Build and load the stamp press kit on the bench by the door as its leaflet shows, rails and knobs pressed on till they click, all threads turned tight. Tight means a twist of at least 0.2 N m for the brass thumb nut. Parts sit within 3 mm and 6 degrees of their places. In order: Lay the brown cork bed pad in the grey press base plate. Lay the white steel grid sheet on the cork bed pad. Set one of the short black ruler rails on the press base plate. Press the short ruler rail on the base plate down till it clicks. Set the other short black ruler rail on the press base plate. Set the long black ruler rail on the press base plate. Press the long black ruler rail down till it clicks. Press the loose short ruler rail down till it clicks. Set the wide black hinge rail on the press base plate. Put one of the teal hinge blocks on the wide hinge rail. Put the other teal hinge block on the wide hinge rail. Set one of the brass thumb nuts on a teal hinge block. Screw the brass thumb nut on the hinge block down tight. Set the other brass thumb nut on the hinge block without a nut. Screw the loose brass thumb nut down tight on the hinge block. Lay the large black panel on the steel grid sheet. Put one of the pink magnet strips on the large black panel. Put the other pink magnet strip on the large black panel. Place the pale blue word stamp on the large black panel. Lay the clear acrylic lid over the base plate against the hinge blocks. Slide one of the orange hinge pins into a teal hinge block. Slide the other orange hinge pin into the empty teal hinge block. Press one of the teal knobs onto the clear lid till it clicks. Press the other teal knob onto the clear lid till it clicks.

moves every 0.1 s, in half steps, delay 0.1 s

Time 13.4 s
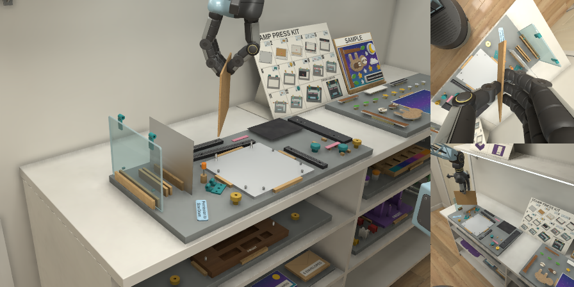C524 R512562497487599503402487518000t500487675i530509677m500509677r470509677e613448447

R609500516500566498500
R605504515500564498500
R597512514500558498500
R576530512500546498500
R556552509500534498500
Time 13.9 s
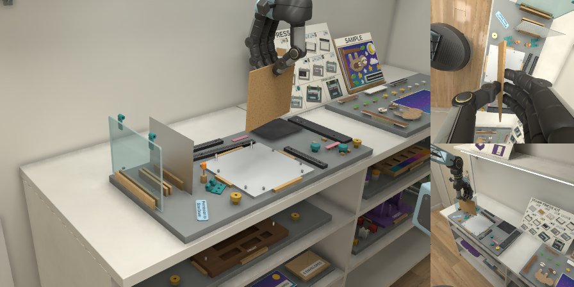C524 R536563501490599508423487562000t500487675i530509677m500509677r470509677e626441436

R531580504500520498500
R514596502
R504604499
R502600500500500500500
R502586498
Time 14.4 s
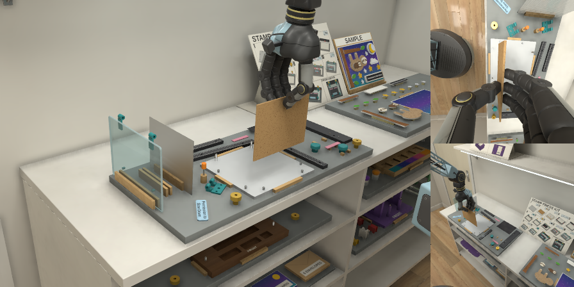C524 R544585502493599509434488574000t500487675i530509677m500509677r470509677e622444441

R502568500
R500544500
R500524500
R500508498
hold
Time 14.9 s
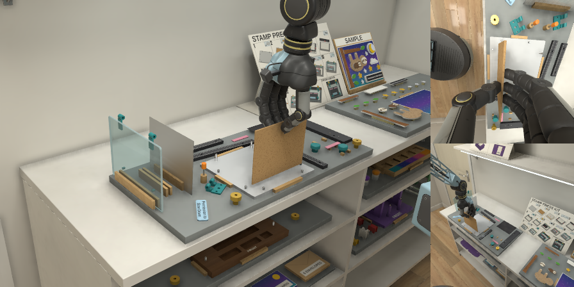C524 R544598502492599509434488574000t500487675i530509677m500509677r470509677e614448447

R500500500
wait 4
R498504500
R496508501500502502500
R498510500
R500512500
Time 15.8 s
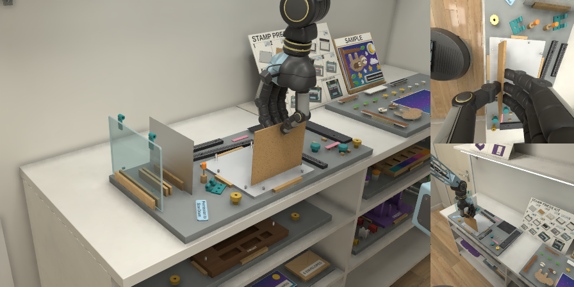C524 R543599502492599509435488575000t500487675i530509677m500509677r470509677e614448448

R502512500
R500512502
R500500500
hold
hold
